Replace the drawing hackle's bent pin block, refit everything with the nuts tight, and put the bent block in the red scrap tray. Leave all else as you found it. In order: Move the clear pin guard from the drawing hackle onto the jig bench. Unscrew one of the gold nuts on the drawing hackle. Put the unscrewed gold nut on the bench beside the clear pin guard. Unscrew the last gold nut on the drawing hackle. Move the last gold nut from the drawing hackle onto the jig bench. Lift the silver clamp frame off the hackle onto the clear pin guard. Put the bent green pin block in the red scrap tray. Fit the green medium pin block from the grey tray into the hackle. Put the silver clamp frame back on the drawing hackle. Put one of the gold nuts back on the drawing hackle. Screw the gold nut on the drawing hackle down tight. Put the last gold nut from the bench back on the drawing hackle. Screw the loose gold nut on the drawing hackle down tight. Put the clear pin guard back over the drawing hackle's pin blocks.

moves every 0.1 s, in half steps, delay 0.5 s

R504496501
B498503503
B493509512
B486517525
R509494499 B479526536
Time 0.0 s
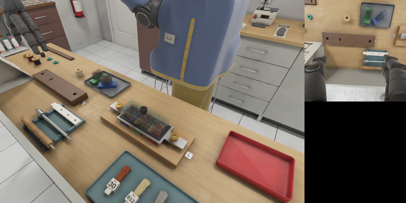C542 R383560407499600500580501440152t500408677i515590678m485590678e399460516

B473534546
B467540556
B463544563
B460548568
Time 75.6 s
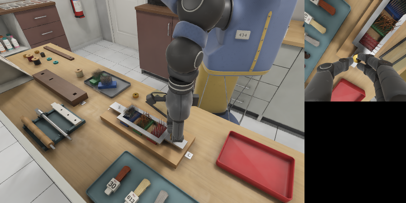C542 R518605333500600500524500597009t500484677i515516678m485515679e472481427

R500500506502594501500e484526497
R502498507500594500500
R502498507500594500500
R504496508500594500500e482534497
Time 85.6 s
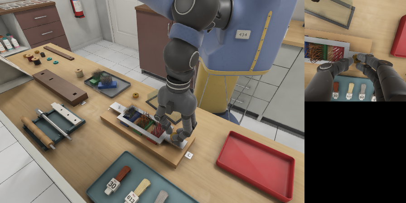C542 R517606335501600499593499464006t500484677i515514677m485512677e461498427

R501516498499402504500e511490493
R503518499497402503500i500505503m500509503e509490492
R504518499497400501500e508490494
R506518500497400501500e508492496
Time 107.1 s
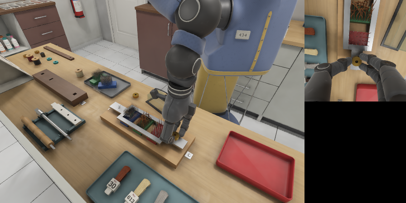C542 R518609334500600500543500590018t500481676i515521677m485521677e468488426

hold
hold
R504484501e496506501
R505470504
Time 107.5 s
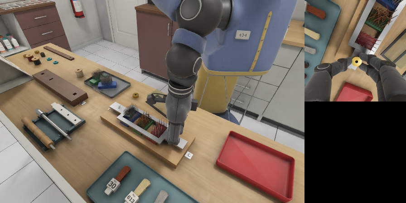C542 R518609334500600500522500597018t500481676i515521677m485521677e470485426

R517458514500508500500
R532454527500516500500
R555472544499522502500
R575498561500526500500
R582514565500530500500
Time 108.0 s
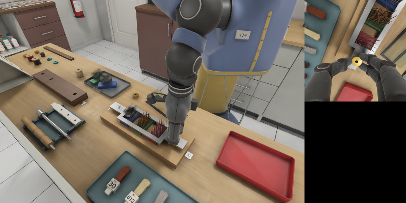C542 R518607334500600500523500597018t500481676i515521677m485521677e469485427

R579522564502532501500e497512489
R565546554503530499500e495526475
R545568537501526498500e493536469
R523570520501516498500e492536470
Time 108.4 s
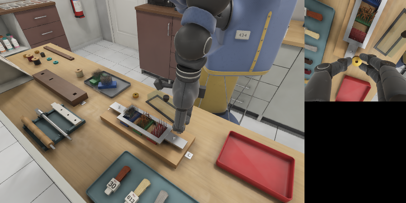C542 R527601341500600499535501594018t500481676i515521677m485521677e470482430

R508558507501508498500e493534477
R503538503e492526485
R501522503e492518491
R501508503e495512496
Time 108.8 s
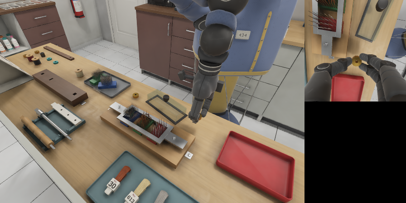C542 R543611354499600499557501582018t500481676i515521677m485521677e470485426

hold
hold
hold
R501498503t500513495i500489496m500489497
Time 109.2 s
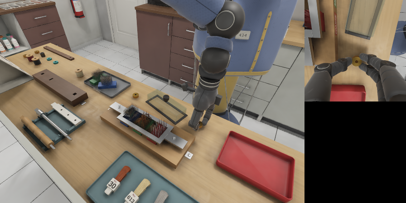C542 R544621355500600500560500580018t500481676i515521677m485521677e470490421

R501500503t500504499i500496499m500496499
R504498501t500499500i500501500m500501500
R504492501t500498500i500502500m500502500
R502482501t500497500i500503500m500503500
R501468503t500496500i500504500m500504500
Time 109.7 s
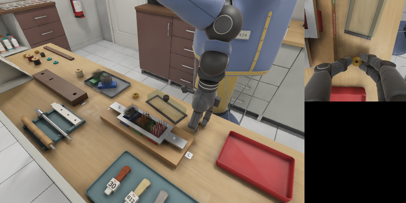C542 R544622355500600500560500580018t500481676i515521677m485521677e469490421

R501444503t500486500i500512500m500512500
R497424501t500479500i500520500m500520500
R481414500t500474500i500525500m500526500e491478543
R460418502t500473500i500528500m500528500e480488550
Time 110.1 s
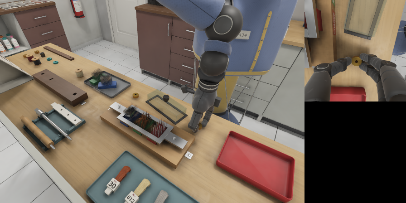C542 R544621355500600500560500580023t500478676i515523678m485524678e469490422

R430442502t500478500i500522500m500521500e468502555
R410466499e474498557
R401484501e480492557
R401488501e482498551
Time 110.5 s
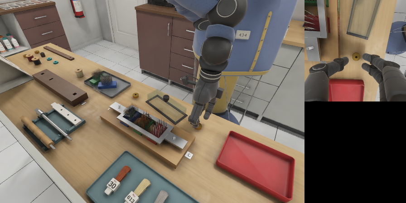C542 R542606355500600499560501580061t500458677i515541678m485542678e469484429

R399490502e490490547
R399494502e491492543
R399496502e483508535
R405510502e488506526
